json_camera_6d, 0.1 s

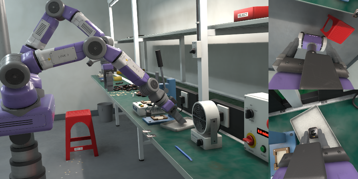R 216 142 1331, 67 69 27, 24 14 -96, 32. L -130 -10 1440, 6 99 16, 24 14 -96, 94. Camera 397, -6 -99 -16
{"right": {"position": [0.216, 0.142, 1.331], "rotation": [0.699, -0.711, 0.067, 0.238, 0.143, -0.961], "gripper": 0.032}, "left": {"position": [-0.130, -0.010, 1.440], "rotation": [0.969, -0.098, 0.226, 0.239, 0.141, -0.961], "gripper": 0.094}}

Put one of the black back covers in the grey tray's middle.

{"right": {"position": [0.218, 0.147, 1.332], "rotation": [0.697, -0.714, 0.066, 0.238, 0.144, -0.961], "gripper": 0.031}, "left": {"position": [-0.130, -0.010, 1.440], "rotation": [0.969, -0.098, 0.226, 0.239, 0.141, -0.961], "gripper": 0.094}}
